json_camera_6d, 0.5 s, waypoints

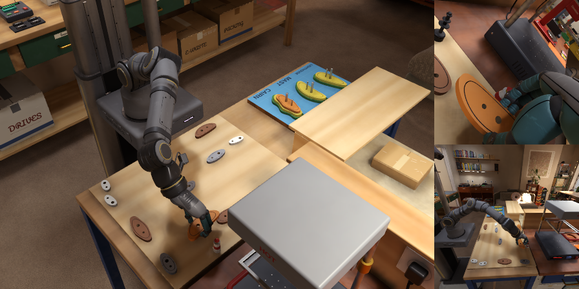R -48 201 1028, 3 73 69, 76 43 -49, 34, tips 13 16 104, 18 62 105, 3 63 105. Base. Camera 916, -2 -73 -69
{"arm": {"position": [-0.048, 0.201, 1.028], "rotation": [0.649, -0.534, 0.542, 0.760, 0.431, -0.486], "gripper": 0.034, "thumb": [0.013, 0.016, 0.104], "index": [0.018, 0.062, 0.105], "middle": [0.003, 0.063, 0.105]}, "base": [0.000, 0.000, 0.000]}

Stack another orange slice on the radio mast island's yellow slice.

{"arm": {"position": [0.032, 0.030, 1.142], "rotation": [0.050, -0.689, 0.723, 0.999, 0.022, -0.049], "gripper": 0.020, "thumb": [0.015, 0.036, 0.099], "index": [0.018, 0.049, 0.102], "middle": [0.003, 0.056, 0.103]}, "base": [0.000, 0.000, 0.000]}
